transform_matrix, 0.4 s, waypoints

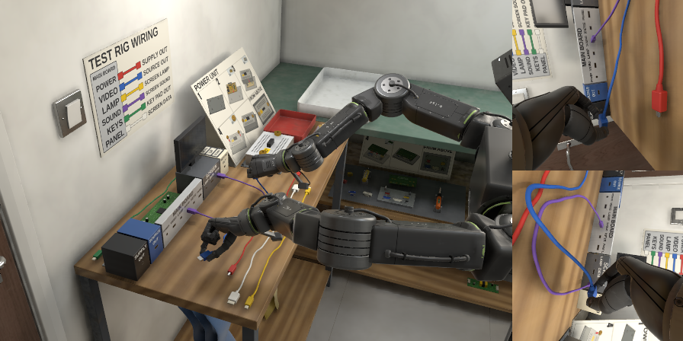R 700 -141 75, 53 -56 -64, 75 65 6, 7, tips 12 25 105, 13 51 105, 6 37 56, -8 35 50, -18 34 45. L 682 221 74, 38 67 -64, -89 45 -6, 7, tips 12 -25 104, 13 -51 105, 6 -37 55, -8 -34 50, -18 -34 45. Base. Camera 263 1007 851, 30 -80 -53, -93 -36 1
right matrix: -0.384 0.754 0.533 0.700 0.513 0.655 -0.555 -0.141 -0.768 0.060 -0.638 0.075; gripper: 0.007; thumb: 0.012 0.025 0.105; index: 0.013 0.051 0.105; middle: 0.006 0.037 0.056; ring: -0.008 0.035 0.050; little: -0.018 0.034 0.045
left matrix: -0.246 -0.893 0.377 0.682 -0.591 0.447 0.672 0.221 -0.769 -0.058 -0.637 0.074; gripper: 0.007; thumb: 0.012 -0.025 0.104; index: 0.013 -0.051 0.105; middle: 0.006 -0.037 0.055; ring: -0.008 -0.034 0.050; little: -0.018 -0.034 0.045
base: 0.000 0.000 0.000

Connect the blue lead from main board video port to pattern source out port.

right matrix: -0.514 0.542 0.665 0.692 0.383 0.838 -0.388 -0.080 -0.768 0.055 -0.638 0.089; gripper: 0.000; thumb: 0.013 0.032 0.103; index: 0.014 0.045 0.104; ring: -0.008 0.035 0.049
left matrix: -0.446 -0.674 0.589 0.680 -0.457 0.738 0.497 0.190 -0.770 -0.047 -0.637 0.088; gripper: 0.000; thumb: 0.013 -0.035 0.101; index: 0.015 -0.040 0.102; middle: 0.006 -0.038 0.053; ring: -0.008 -0.036 0.047; little: -0.018 -0.035 0.044
